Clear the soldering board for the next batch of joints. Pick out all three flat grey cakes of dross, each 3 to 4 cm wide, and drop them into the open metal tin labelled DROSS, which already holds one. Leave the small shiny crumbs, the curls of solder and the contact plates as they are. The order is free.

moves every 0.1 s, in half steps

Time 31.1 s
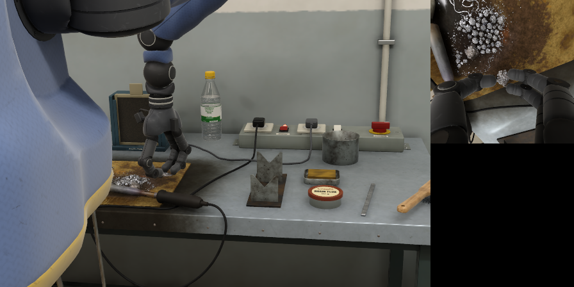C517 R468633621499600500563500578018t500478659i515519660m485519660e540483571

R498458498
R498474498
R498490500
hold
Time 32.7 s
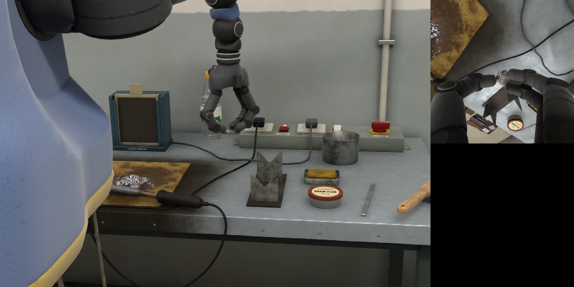C517 R511611634499600499587501549018t500478659i515519660m485519660e560471553

R595498526500532498500
R595498526500530498500
R595498526500530498500
R595496528502530498500
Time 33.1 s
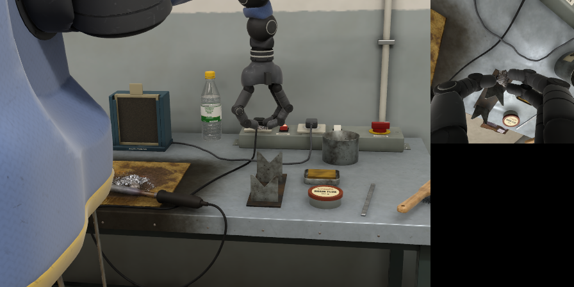C517 R535611642499600499597501524018t500478659i515519660m485519660e565475549

R595496528502530498500
R593498526500530498500
R595500526500530498500
R593504528500530498500
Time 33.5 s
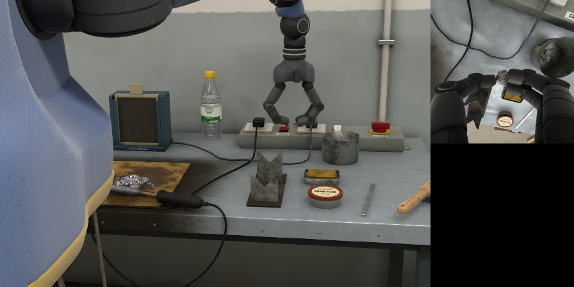C517 R557611648499600499600501501018t500478659i515519660m485519660e567479548

R595508528500530498500
R593514528500528498500
R591518526503524496500
R579520524503518496500
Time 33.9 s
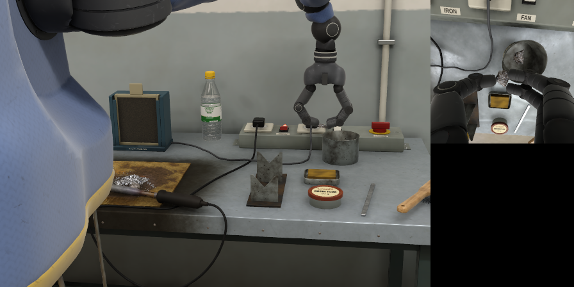C517 R578615655499600499598501481018t500478659i515519660m485519660e565487552

R568520520500514498500
R552516515500510498500
R535512510502506498500
R515504505
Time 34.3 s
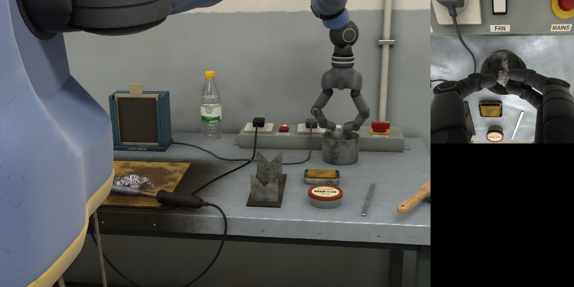C517 R589619658499600499597501474018t500478659i515519660m485519660e560494557

hold
R496496497500500498500
hold
R498496498i500499500m500499500
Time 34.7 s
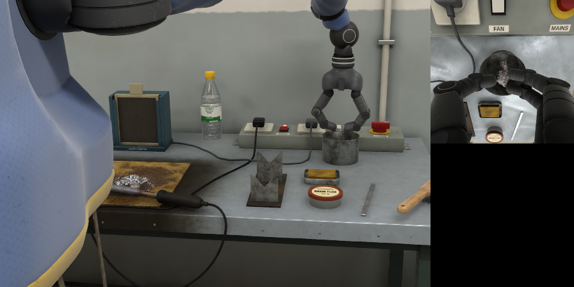C517 R589619658499600500597500474018t500478659i515519660m485519660e560495557

Rt500501500
Rt500499500i500501500m500501500
Rt500497500i500502500m500502500
Rt500496500i500504500m500504500
